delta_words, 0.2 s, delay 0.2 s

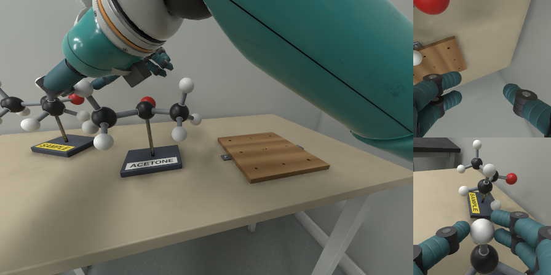R -194 18 254, -79 38 49, 38 -32 87, 23, tips 0 -21 145, 12 17 146, -12 20 147. L -103 -16 420, 62 67 40, -14 -40 90, 44, tips 0 31 145, 12 -30 147, -12 -29 147. Base. Head 2 24. Camera 1031, 0 40 91, 100 0 0

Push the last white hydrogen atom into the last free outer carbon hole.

R right 3 down 1 near 1 tipaway 0 open 14t500495500i500509500m500509499 L down 1 tipaway 0 open 1t500500500i500500500m500500500
